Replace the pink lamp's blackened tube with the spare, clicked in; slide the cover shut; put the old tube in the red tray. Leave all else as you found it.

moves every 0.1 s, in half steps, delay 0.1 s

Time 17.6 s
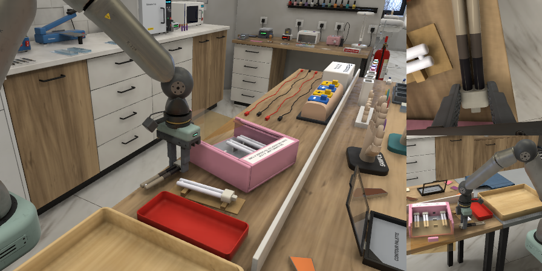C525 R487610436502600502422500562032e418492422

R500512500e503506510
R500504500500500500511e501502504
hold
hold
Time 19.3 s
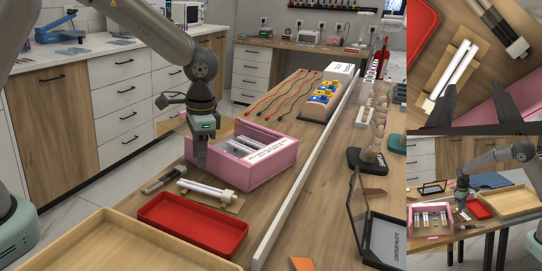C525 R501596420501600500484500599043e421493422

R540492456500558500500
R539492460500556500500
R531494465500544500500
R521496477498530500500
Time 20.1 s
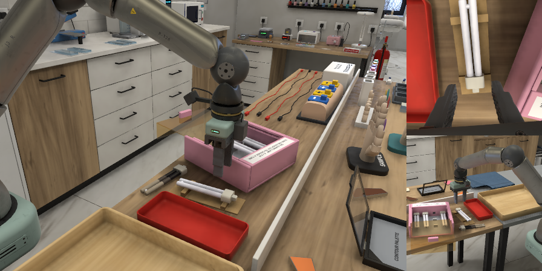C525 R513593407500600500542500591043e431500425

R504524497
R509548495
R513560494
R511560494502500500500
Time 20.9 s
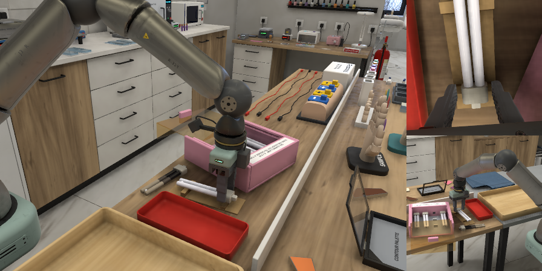C525 R516609406500600500542500591043e439507426

hold
hold
R500500500500500500460
R500500500500500500460
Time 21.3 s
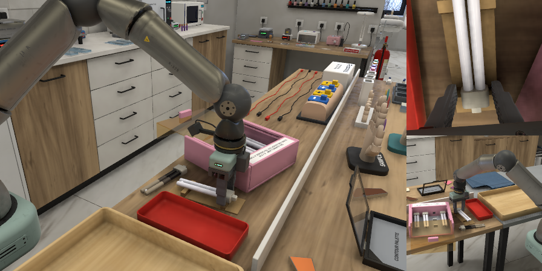C525 R516611406500600500542500591043e439508426

R500500500500500500468
hold
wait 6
R500478500
R500452502
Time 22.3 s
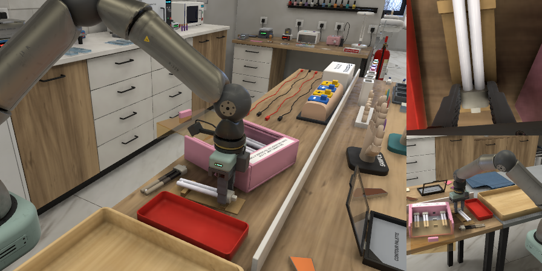C525 R516610406500600500542500591032e439508426

R503424504e476478499
R507410509500502500500
R525422533498510498500
R544444556495520497500
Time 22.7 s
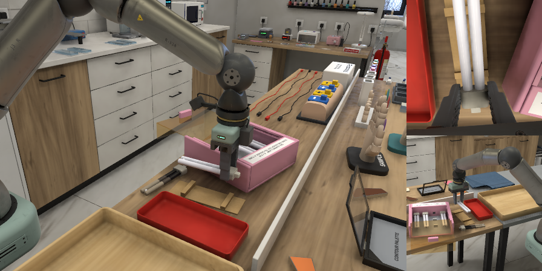C525 R517593408501600500544499590032e434503425

R557468575495526495500
R562482582495526493500
R562490582497526492500
R558492579497526492500
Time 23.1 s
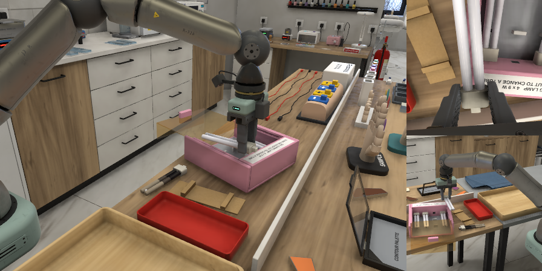C525 R528587422504600496558501582032e437509431

R545492560497520494500
R532496542497514496500
R517498520
hold
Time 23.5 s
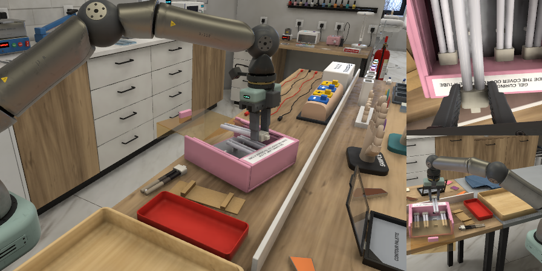C525 R538585436507599493570500572032e444519436

R500500500502500500500
R500500500
R500500500500500498500
R498502500495500495500
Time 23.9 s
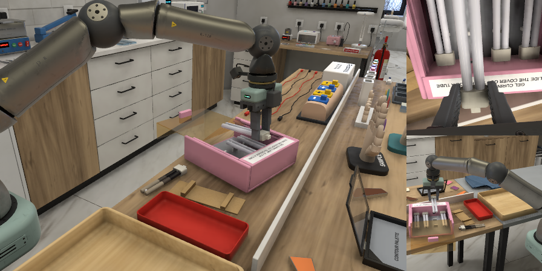C525 R539585437507599493570500571032e444520436

R498504502488500490500
R497508505481500482500
R495510505477500479500e453506555
R493510507477500477500e452510557
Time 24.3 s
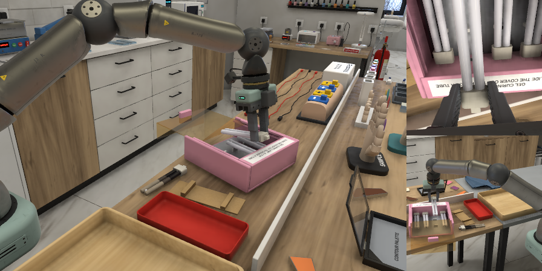C525 R538587437517597483571500571032e439519441

R490514512479500479500
R479524523488500488500
R470534531498500498500
R477540523510500511500
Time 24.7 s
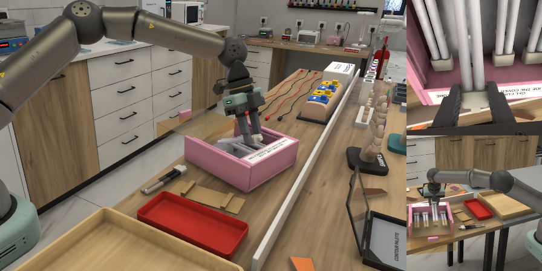C525 R535591441529592472570500571032e429521452

R488542512519500522500
R496542503526500525500
R498540502528500524500
R498534502523500523500
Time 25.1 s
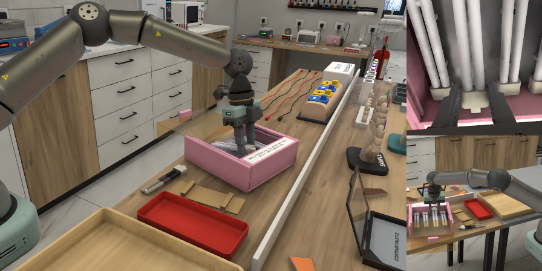C525 R532599443517597483571500571032e434522448

R500530500519500520500
R500526500516500514500
R502520498512500510500
R500512498
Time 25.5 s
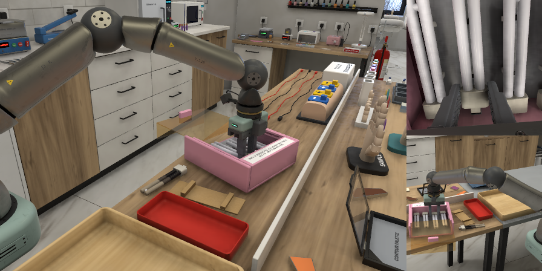C525 R532607443502600499571499571032e443524441

R500504500
hold
hold
R505500495
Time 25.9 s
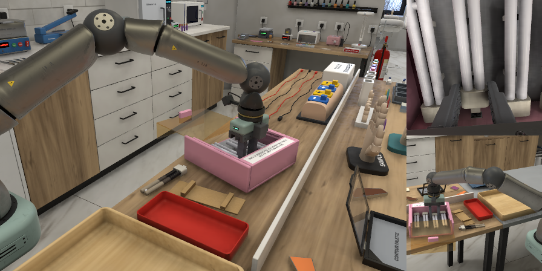C525 R532608443500600500570500571032e445525440

R511500490
R512500488
R510500488
R514500486
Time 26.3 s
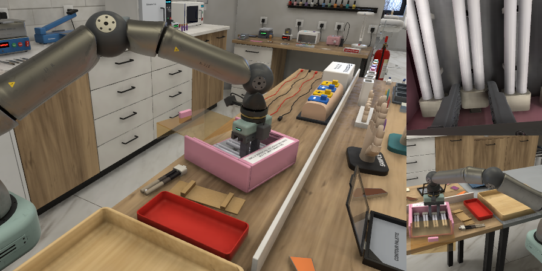C525 R534608442500600500570500571032e446526439

R514500486
R509500491
hold
hold
R502500498
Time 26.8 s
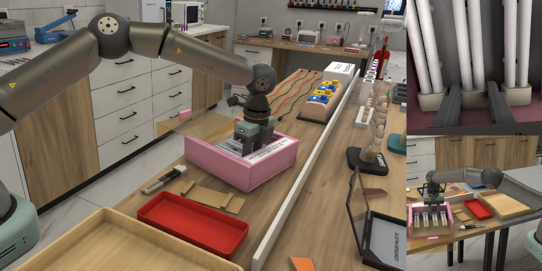C525 R535608440499600501570500571032e448526438

R498500502
R496500503
R496500503
R496500503
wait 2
R496500503500500500510
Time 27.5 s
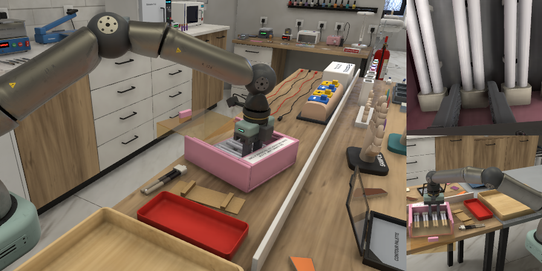C525 R535608440500600500571500571032e447526438

R497500505500500500509
R498500502
hold
hold
hold
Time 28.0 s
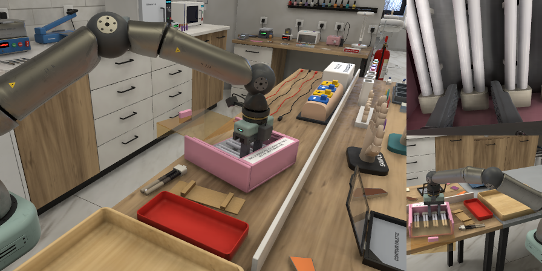C525 R534608441500600500571500571041e447526438

R498478502
R498452502
R497426505
R490414512500500500504
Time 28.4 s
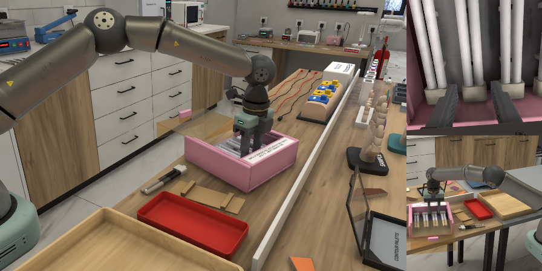C525 R534601441500600500571500571041e446524438

R469432537e464470513
R448462562500500500507e450474529
R436484578e444476534
R434494578500500500504e444478534
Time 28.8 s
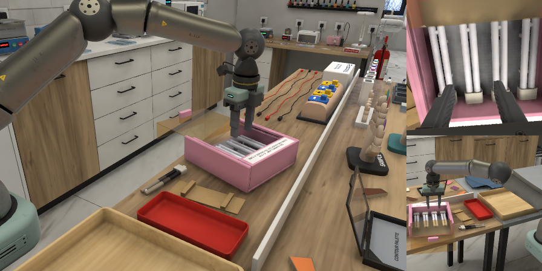C525 R528589449501600500571499571048e438517440

R435498580e446482534
R433500580500502502504
R433498580
R435500580500500500503
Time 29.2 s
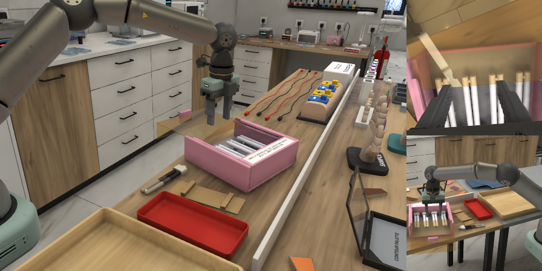C525 R511588469500600501571500570056e426513447

R433500580
R433498580500500500504
R434498578
R440500575e461508526
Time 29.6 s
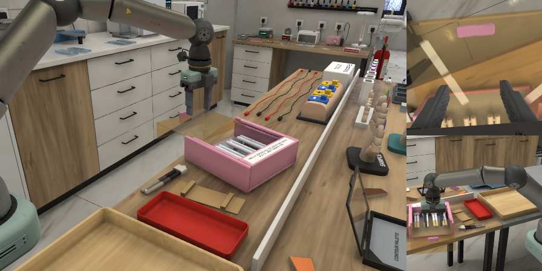C525 R497587486501600500571499570063e415511452

R452500559
R467500541
R484498518
hold
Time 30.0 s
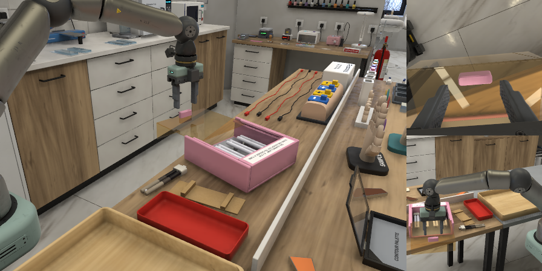C525 R487587498501600500571499570063e408512456

R500500500
hold
R500502500
R500516500
R500532500
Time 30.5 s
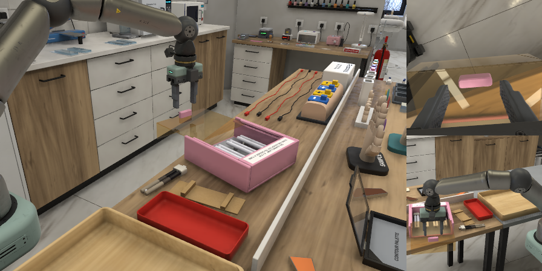C525 R487588498500600501571499570063e408512456

R500536500
R500532500
R500520500498500500500
R502508500
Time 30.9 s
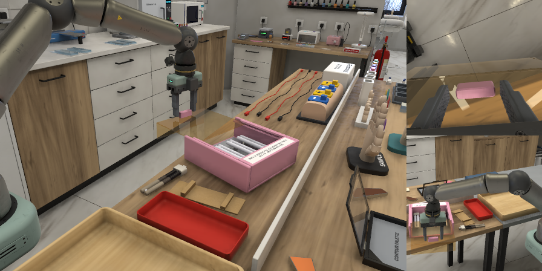C525 R487595498500600500571500570063e408514458

hold
R500500498
R500500500500500500460
R500500500500500500460
R500500500500500500460
hold
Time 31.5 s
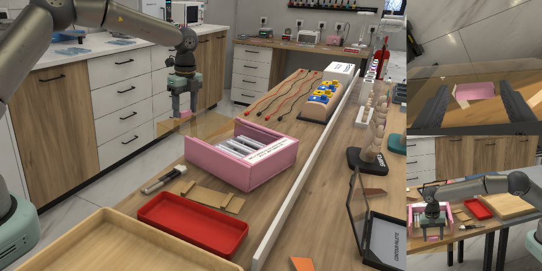C525 R487595498500600500571500570063e409515458

hold
hold
R500500500500500500490
R500500500500500500490
R500500500500500500490
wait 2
R516500484
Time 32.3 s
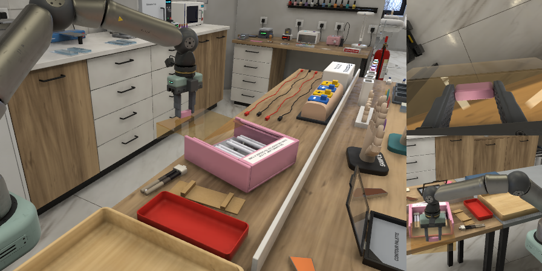C525 R487595498500600500571500570047e409515458

R533500465
R555500444
R563500434
R569500430
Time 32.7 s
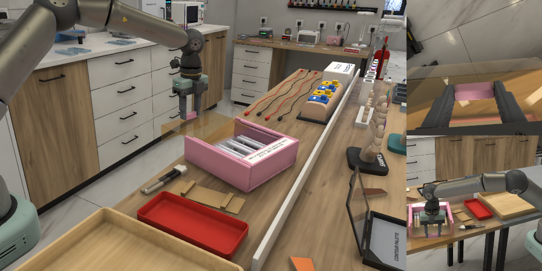C525 R493595491500600500571500570048e413515456

R567500432e546510483
R557500443e538512486
R544500455500500500500e533510487
R528500470
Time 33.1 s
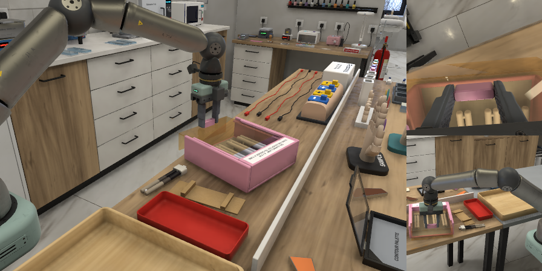C525 R506595479500600500571500570047e423516452

R518500483
R507500493
R503500495500500498515
R502500498
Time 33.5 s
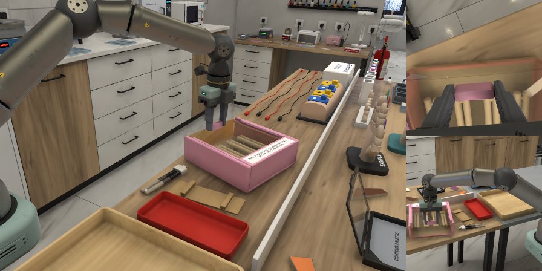C525 R512595473500600500571500570047e426517450

hold
hold
hold
hold
R500478500
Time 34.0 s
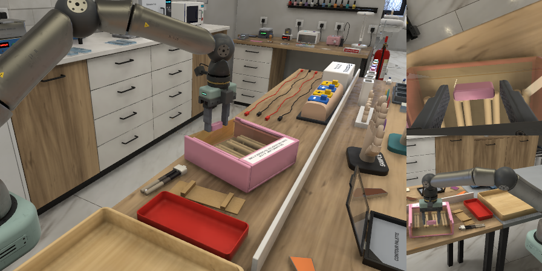C525 R512595473500600500571500570062e426517450

R497456496500498500497
R490454483500482500500
R480468471500464500500
R470488460500450500500
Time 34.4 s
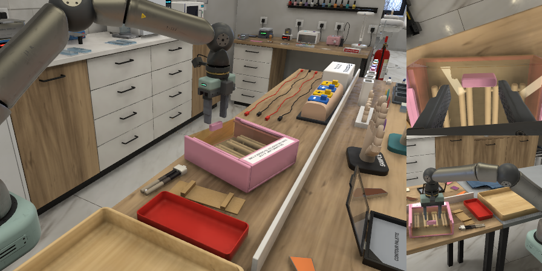C525 R511588470500600500564499577059e425513448

R465506454500440500496
R465514452500438500500
R465514450500438498497
R465514450500438498500
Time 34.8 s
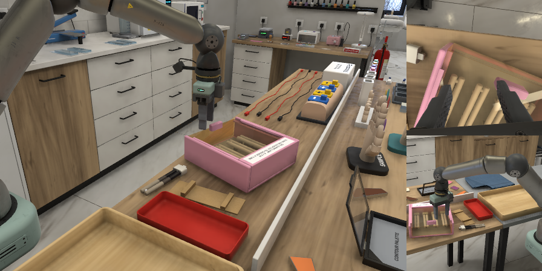C525 R504588461501600501531499595055e419504441

R465514450498438500500
R465514450498438500500e481468464
R465512450500438498495e481470462
R465512450500438498500
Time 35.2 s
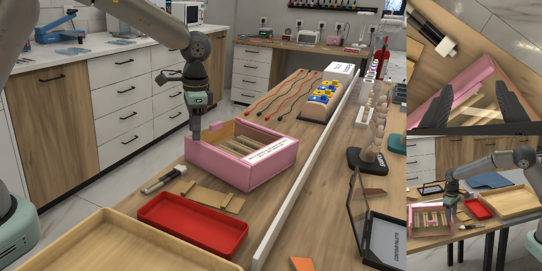C525 R495592449502600501477499597047e415495432

R465514450500438500500
R465514452500440500500
R467514454500442500496
R475510465500454500500
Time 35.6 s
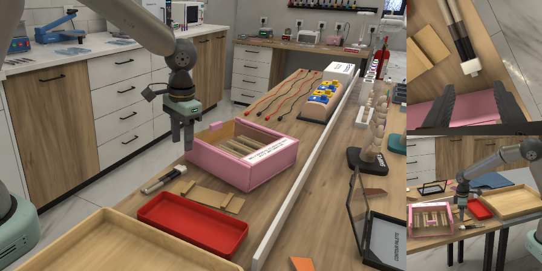C525 R488595440502600502440500580047e412489422

R482506476500468500500
R490504487500484500500
hold
hold
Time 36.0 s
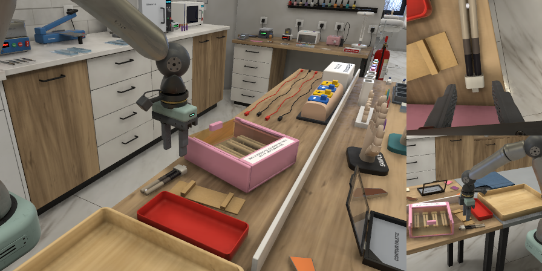C525 R484596434502600503422500562043e410487417

hold
R505522503
R507546509
R508560513
R508562511
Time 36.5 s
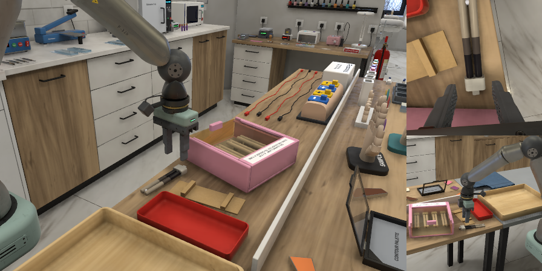C525 R485601435501600502422500562043e413489419

R505554505
R502538502
R498520500500500498500
R500508500
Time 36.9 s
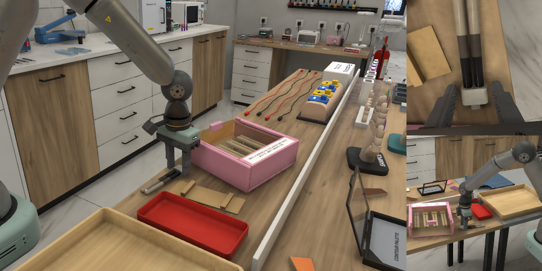C525 R486613436501600502422499563043e419493424

hold
hold
R500500500500500500460
R500500500500500500460
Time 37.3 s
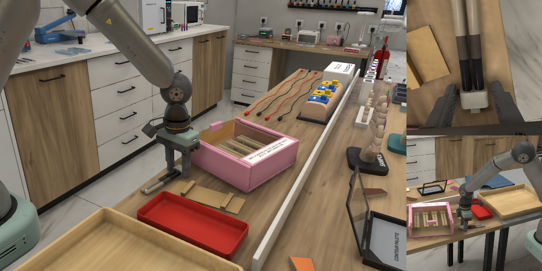C525 R486614436502600502422500562043e419493424

R500500500500500500468
hold
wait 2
R500480500
R500456500
